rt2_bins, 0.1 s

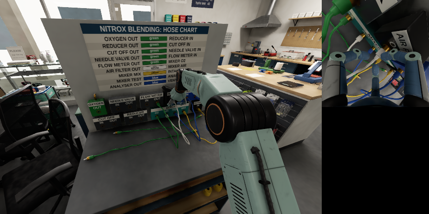R 687 -105 176, 50 -6 -86, 35 -90 26, 28, tips 0 -23 134, 19 11 132, -19 11 132. Base. Head -17 32. Camera 68 183 562, 81 -25 -52, -30 -95 0

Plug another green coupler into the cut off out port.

0 125 128 129 128 128 128 189 128 129 127 127 128 128 128 128 128 128 128 128 128 128
